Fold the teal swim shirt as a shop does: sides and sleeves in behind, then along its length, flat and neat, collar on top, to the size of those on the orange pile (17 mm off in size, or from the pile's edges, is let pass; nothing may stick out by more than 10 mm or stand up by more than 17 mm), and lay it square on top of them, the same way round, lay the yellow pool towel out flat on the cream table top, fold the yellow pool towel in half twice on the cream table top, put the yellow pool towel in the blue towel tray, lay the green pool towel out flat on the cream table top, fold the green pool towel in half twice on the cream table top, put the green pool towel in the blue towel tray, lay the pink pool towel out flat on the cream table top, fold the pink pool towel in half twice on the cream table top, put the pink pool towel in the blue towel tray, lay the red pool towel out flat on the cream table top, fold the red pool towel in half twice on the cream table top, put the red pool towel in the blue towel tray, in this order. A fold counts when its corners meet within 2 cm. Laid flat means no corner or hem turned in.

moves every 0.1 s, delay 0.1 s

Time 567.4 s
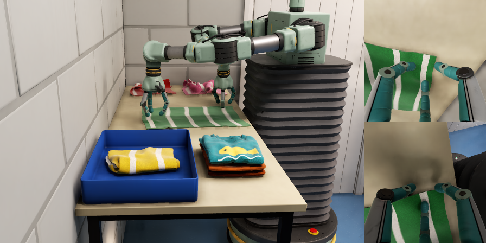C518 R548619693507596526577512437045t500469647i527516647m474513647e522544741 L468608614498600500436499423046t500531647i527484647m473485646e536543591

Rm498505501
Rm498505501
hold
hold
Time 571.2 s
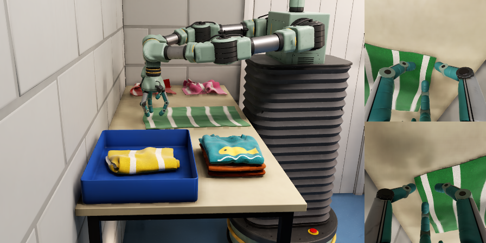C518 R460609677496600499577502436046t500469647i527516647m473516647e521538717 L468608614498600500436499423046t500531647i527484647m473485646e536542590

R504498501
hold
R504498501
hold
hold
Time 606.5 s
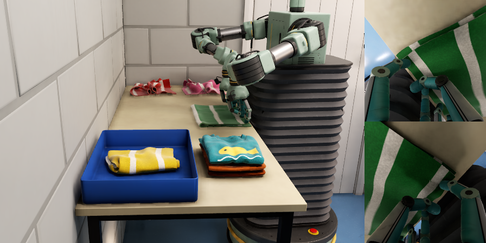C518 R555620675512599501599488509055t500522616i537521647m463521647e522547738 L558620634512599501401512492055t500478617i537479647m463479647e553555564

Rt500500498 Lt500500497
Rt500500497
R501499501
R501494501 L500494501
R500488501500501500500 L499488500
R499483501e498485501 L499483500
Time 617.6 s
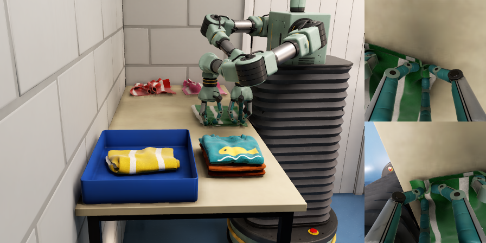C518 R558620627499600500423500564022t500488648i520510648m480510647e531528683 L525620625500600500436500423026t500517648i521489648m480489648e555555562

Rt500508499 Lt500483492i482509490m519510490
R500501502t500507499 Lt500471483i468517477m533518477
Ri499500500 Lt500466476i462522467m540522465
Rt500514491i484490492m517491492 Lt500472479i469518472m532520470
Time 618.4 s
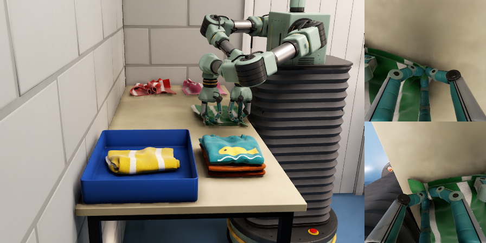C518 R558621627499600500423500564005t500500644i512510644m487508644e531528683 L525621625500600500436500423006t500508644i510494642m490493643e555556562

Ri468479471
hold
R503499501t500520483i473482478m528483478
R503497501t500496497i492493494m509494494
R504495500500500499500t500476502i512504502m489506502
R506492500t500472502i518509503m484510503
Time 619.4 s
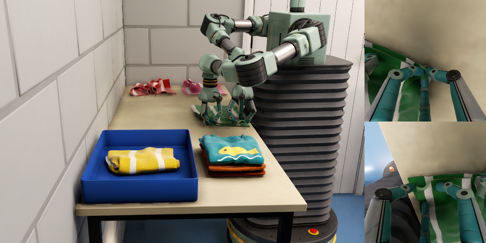C518 R559618627500600500423500564055t500464646i531518647m470518647e532527683 L525621625500600500436500423006t500508644i510494642m490493643e555556562

R505488499
R504489499m500499500
R503490499
R503491499i499499500
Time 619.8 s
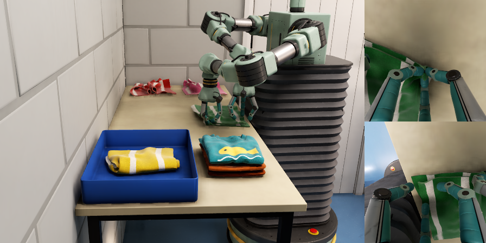C518 R560615626500600500424500564054t500465646i531518647m470518646e532525683 L525621625500600500436500423006t500508644i510494642m490493643e555556562

hold
hold
hold
hold
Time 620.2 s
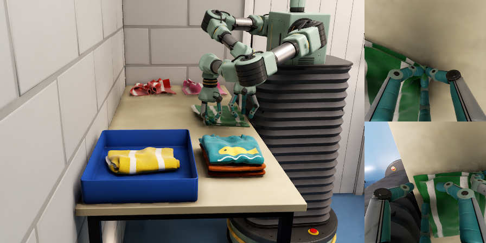C518 R561613626500600500423500564053t500465646i530517647m470517646e532523682 L525621625500600500436500423006t500508644i510494642m490493643e555556562

R498500503501500500500
R494501506502500501500
R491503509502500502500
R491506509502500503500
R493509508
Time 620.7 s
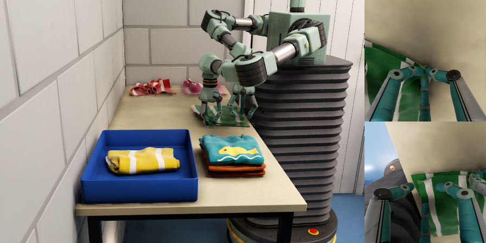C518 R559613627499600501424499564053t500465646i530517647m470517646e532523683 L525621625500600500436500423006t500508644i510494642m490493643e555556562

R496511505
R499511503
R500510502
R501507502
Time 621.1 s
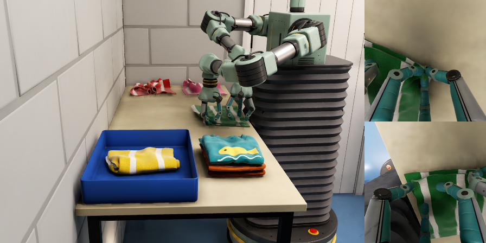C518 R557617629498600503423497564053t500465646i530517647m470517646e532525683 L525621625500600500436500423006t500508644i510494642m490493643e555556562

hold
R501501501
hold
hold
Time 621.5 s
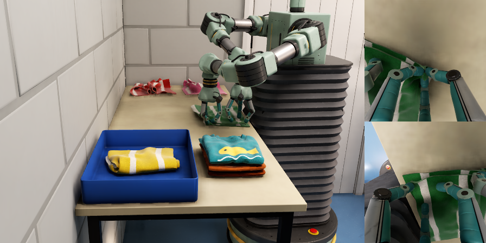C518 R557619629498600503424496564053t500465646i530517647m470517646e532526683 L525621625500600500436500423006t500508644i510494642m490493643e555556562

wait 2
R501501501
R501502501
R501503501
R500503501
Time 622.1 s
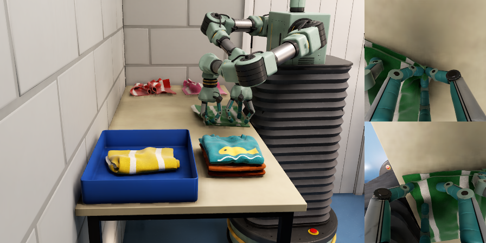C518 R557620629498600503424496564053t500465646i530517647m470517646e532526683 L525621625500600500436500423006t500508644i510494642m490493643e555556562

R500503501
hold
R501502501
hold
Rt500500501
Rm501501501
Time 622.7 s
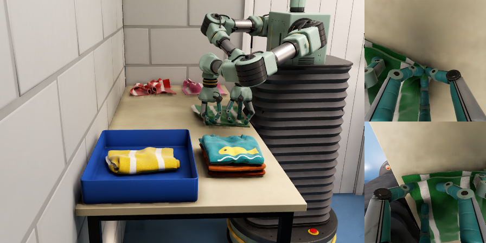C518 R557620629498600502424497564053t500466647i530517647m470517647e532527682 L525621625500600500436499423006t500508644i510494642m490492643e555556562

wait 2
Ri501500500
Rm501500500
R500502502t500506500i496497500m506497500
R499502502m505497500
R498502502
R497501502t500506500i496498500m505497500
R497502502t500506500i495498500m506497500
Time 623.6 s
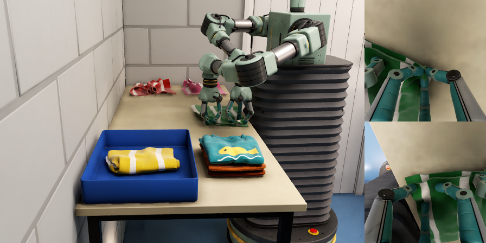C518 R557620629498600502423497564046t500471647i528516647m473515647e532527683 L525621625500600500436499423006t500508644i510494642m490492643e555556562

R497502503t500506500i495498500
R497502503t500506500i495498500m506497499
R496502503t500506500i495498500m506497500
R496502503t500506500i495498500m506497500
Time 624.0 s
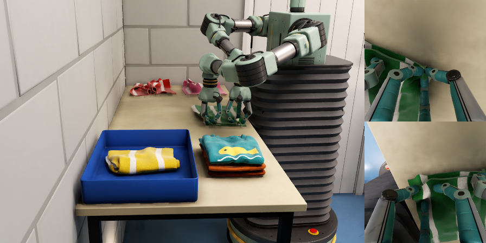C518 R556620629498600502423497564036t500477647i524514647m476513647e532527683 L525621625500600500436499423006t500508644i510494642m490493643e555556562

R496502503t500506500i495498500m506498500
Rt500506499i495498499m507498499
Rt500506499i495497499m507498499
R499502502t500506499i495498499m507498499
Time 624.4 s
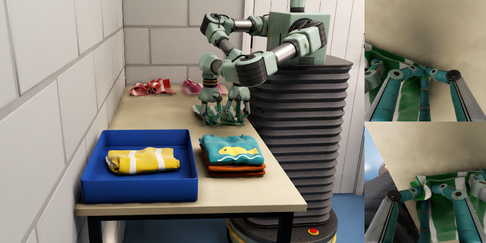C518 R555620629498600502423497564026t500483647i521511647m480510647e531527684 L525621625500600500436499423006t500508644i510494642m490493643e555556562

Rt500506500i495498500m502500500
Rt500501499i495498500m501500499
Rt500500499
Ri494497499m502500499
R500501502i494497499
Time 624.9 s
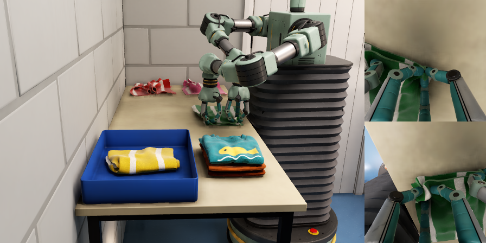C518 R555620629497600502423497564022t500485647i518510647m480510647e531527684 L525621625500600500436500423006t500508644i510494642m490492643e555556562

Ri497498498
R501502502t500514493i482490489m518491490
Rt500526484i469482476m532483477
Rt500532477i463479466m539479466
R501501502t500528480i469481471m534481471
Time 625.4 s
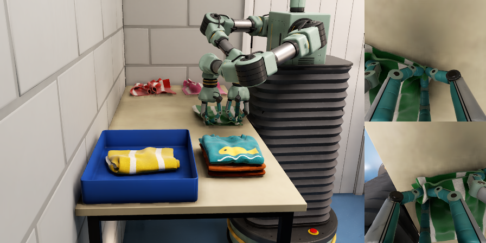C518 R555620630497600502423496564009t500489645i509506643m487508644e531527684 L525621625500600500436500423006t500508644i510494642m490492643e555556562

hold
Rm532481473
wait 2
R501498502499500499500 L500497502
R501495503498500499500 L500494503498501500500
R501491504496500498500 L500489504497501500500
R501488505495499498500 L500486505496501500500
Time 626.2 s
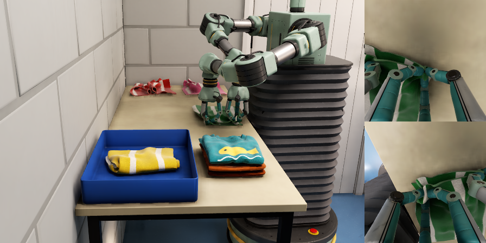C518 R554620630498600502424497564006t500491644i508506643m488507643e531527685 L525621625500600499436499423006t500508644i510494642m490493643e554555562

R501486505494499498500 L500484505495500500500
R501485505494500498500 L501483505495500500500
R501486504494500498500 L501485504496500500500
R500488504495500498500 L500487504497500500500
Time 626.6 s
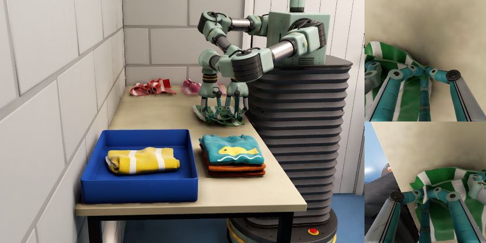C518 R554617631500600496423502564006t500491644i508506643m488507643e528525690 L525617626500600495436496424005t500508644i510494642m491493643e551552565

L500491503
R501495502 L500494502498500500500
hold
hold
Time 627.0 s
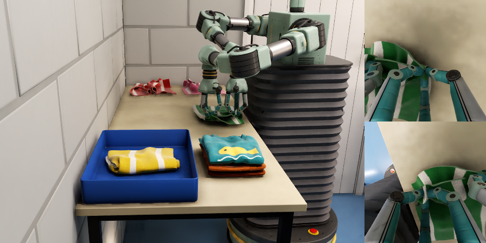C518 R554614631501600492423506564006t500491644i508506642m488506643e527524693 L525613627500600492436494424005t500508644i510494642m491493643e550549566

L501498501500500500500
R501499501
R501499502 L500498502
R501497504498500500500 L500497504499500500500
R501494507497500500500 L500494508497500500500
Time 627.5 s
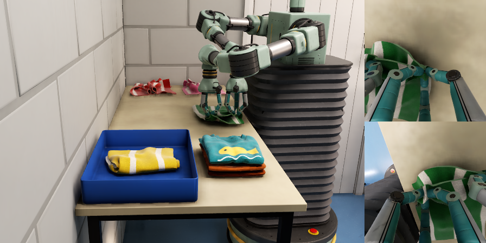C518 R554614631502600492423506564006t500491644i508506642m488506643e527524693 L525613627500600491436494424005t500508644i510494642m491493643e549549567

R501490510495500500500 L500491513495500500500
R501488513494500500500 L500488516493500500500
R501487515492500499500 L500487519492500500500
R501486517491500499500 L500486520491500500500
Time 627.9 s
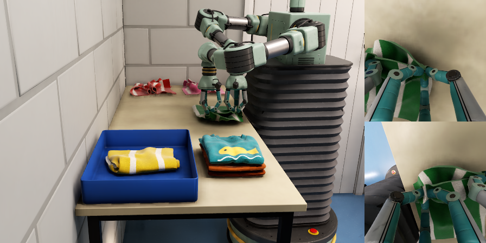C518 R554611634501599487423510563006t500491644i508506642m488506643e525523698 L525611630501599486436490424005t500508644i510494642m491493643e546547571

R500486519490501499500 L500486522491500500500
R500487520490501499500 L500487524490500499500
R501487521489500498500 L500487525489500499500
R501488522489500498500 L500487526488500499500
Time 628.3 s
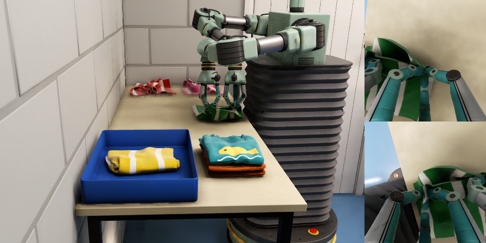C518 R554607639502597476424517563005t500491644i508505642m488506643e523522709 L525607637501597476435483426005t500508644i510495642m491493643e539542581

R501488523488500498500 L500488526488500500500
R501490524488500498500 L500489527488500500500m530519473
R502492524487500498500 L501492527487500500500
R502495524487500499500 L500494527487500500500
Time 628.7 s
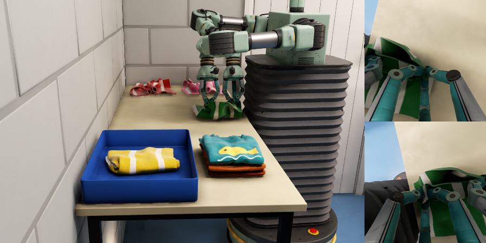C518 R554604646504593464424527560005t500490644i508505642m488506642e520524723 L525604644502593464435473429005t500509644i510495642m491493642e534537596

R501498523487500499500 L500498526487500500500
R501501522487500498500 L500500526487500500500
R501503521488500498500 L500503524488500500500e496491553
R501505520488499498500 L500504523488500500500
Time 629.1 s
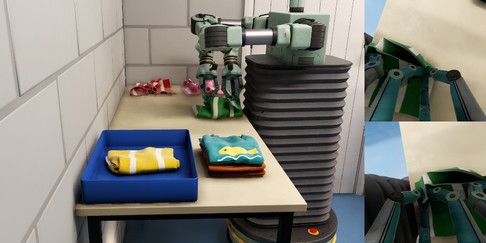C518 R554603653506587451425536555005t500490644i508505642m489506642e521530739 L524603652502587451435463433005t500509644i510495642m491493642e531534612

R501505519488499499500 L500505522489500500500
R501506519489500499500 L500506521489500500500
R501507518489500499500m531483474 L500507519490500499500
R501508516490500499500 L500508517490500500500
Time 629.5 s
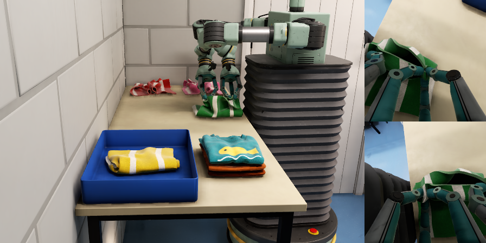C518 R553605659507580440425544550005t500490644i508505642m489506642e524538755 L524605659502580440435455438005t500509644i511495642m491493642e531532628

R502509514491500499500 L500508515491501500500
R502509513492500499500 L500508514492501500500
R502508511493500499500m531483475 L500507511494500500500
R502507509495500499500 L500506509495500500500
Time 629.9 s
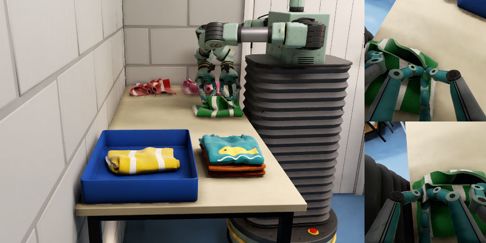C518 R553608664508573433426549546005t500490644i508505642m489506641e530545767 L524608664503573432435450443005t500509644i511495642m491493642e533533640

hold
R502502502
R502500500499499500500
L501499500
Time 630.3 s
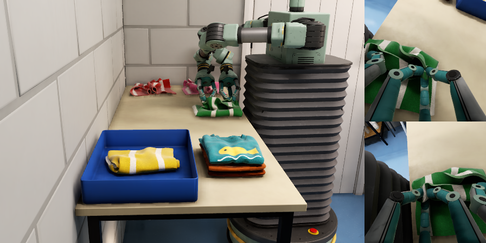C518 R553609666508571430426552544005t500490645i508505642m489506641e533547772 L524609666503571430435448445005t500509644i511495642m492493642e534535646

hold
R502499499500500500500
hold
hold
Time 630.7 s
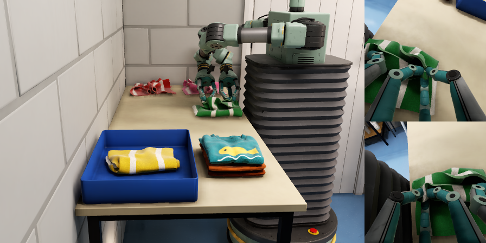C518 R553609666508570430426552543005t500490645i508505642m489505641e533547772 L524609666503571430435448445005t500509644i511495642m492493642e534535646

hold
R501500500
R501500502t500528479 L501500499
R501501505 L501501500
R501501506e501492505
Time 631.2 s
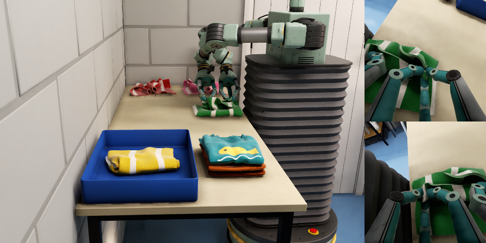C518 R553609667508570430426552543005t500490645i508505642m489505641e534547773 L524609666503571430435448445005t500509644i511495642m492493642e534535646

R501500506e502494505 L501501501
R501500505e502495505
Re501496504
hold
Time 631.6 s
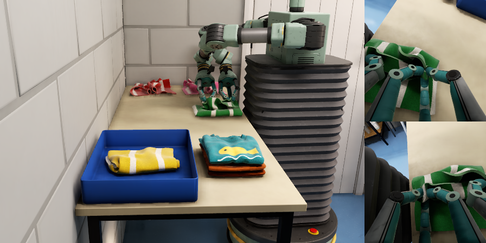C518 R553610669508571430426552543005t500490645i508505642m489505641e534546775 L524610667503571430435448445005t500509644i511495642m492493642e535536647

R502499500
L501499499
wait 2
R501499501t500524482i473484476m527485479 Lt500476483i473515478m526517478
R501499502t500508493i488493491m513494493 L501499500t500493494i487506492m511508493
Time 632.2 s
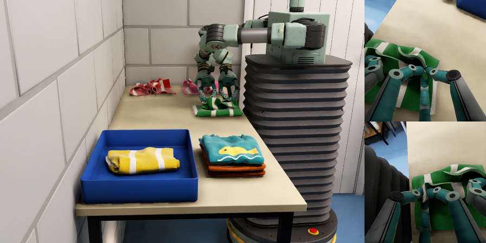C518 R553610669508571430426552543005t500490645i508505642m489505641e534546775 L524610667503571430435448445005t500509644i511495642m492493642e535536647

R501499503t500489501i509505502m493505503 Lt500513501i507495502m491497503
Rt500482502i517510504m486509505 L501499501t500520502i514490504m484492504
R502499502t500481502i518512504m484511505 Lt500520502i516488504m482490504
Rt500487501i516510503 Lt500512502i514490503
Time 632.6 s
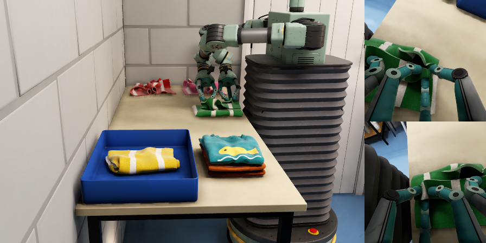C518 R553610670509570430426552543026t500477646i516509645m481510645e535545776 L524610667502571430435448445026t500523645i517491645m482490645e535536647

Rt500496500i513509502m496503501 Lt500503501i512491502m495497501
R497499499t500501500i511509501 Li510492502
Ri510509501 Li509492501m501501500
Ri510509501
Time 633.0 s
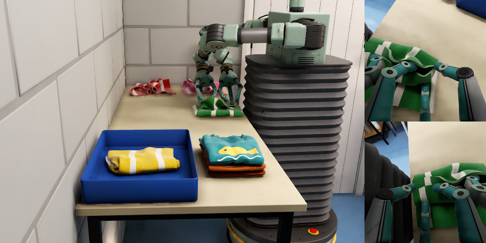C518 R554610671508570430426552543042t500470646i524512646m474515647e535546776 L523610667503571430435448445043t500530647i525487647m474485646e535536647

Li508493500
R496498499i509509501 L505498500i508492501
R496493502503500500500 L501494502501501501500
R496488504506500500500 L496490503503501502500
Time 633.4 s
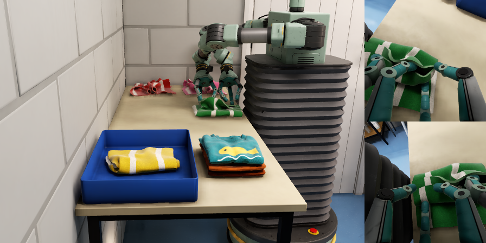C518 R554610671508570429426551543043t500471646i526514647m474515647e536546777 L523610667504571430435449444043t500529647i525486647m475485646e535536647

R496484508509500500500 L492486504505501502500i507493500
R496482510510500500500i506507500 L490483503506501502500
R496482513512501500500 L491482500507502501500i503496499
R496484515514502499500i501502499 L494480496509504500500i501499499
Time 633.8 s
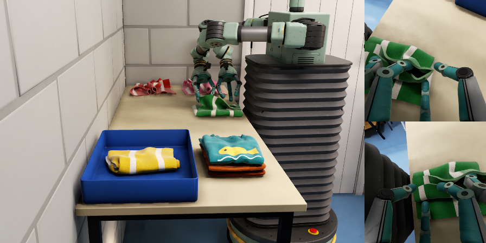C518 R553605673507576436426547547048t500471646i531520647m474515647e534539775 L520606669503575433435451442048t500529647i531480647m475485646e534533646

R495485517515504498500i498498499 L496480491511506498500i498502500
R493486519516506498500i494494499 L497479485512508496500i495505500
R490487521517509497500i494494500 L498480480512510494500i494505500
R488488523518510497500e501461493 L499481478513512493500
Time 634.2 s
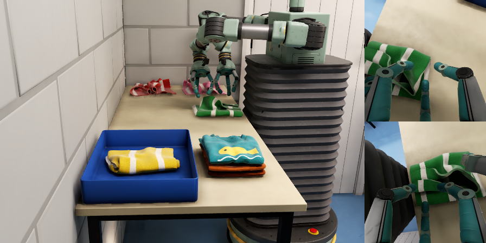C518 R550601680506585448429540558046t500471646i529518646m474515647e532527773 L518600666501582442430460442046t500529647i529482647m475485646e532528637

R486489523517512496500e503464494 L500485477512513492500i497502500
R486490523516513496500e504469496 L502489477512514491500
R487492523514514496500i499499500e505476499 L504494478510515491500
R487493523513515496500 L506496479509516492500
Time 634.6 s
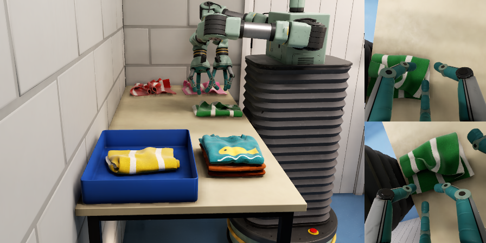C518 R546598688504593464439531573043t500471646i526515647m474515647e533515772 L518596660501589454419474448043t500529647i525485647m475485646e531525622

R487494523513517496500 L508498479509517492500
R487495523513518497500 L511499480508517492500
R486495522512520497500 L513499480508518492500
R486495521512521497500 L515499480508519493500
